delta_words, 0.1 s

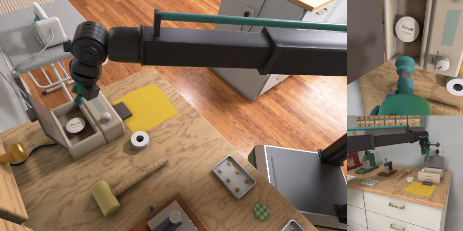R -226 449 368, -39 92 -3, 57 27 78, 40. Camera 613, 5 80 59, 100 -6 0

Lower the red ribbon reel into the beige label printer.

R right 9 up 15 away 1 tipnear 1 tipleft 7
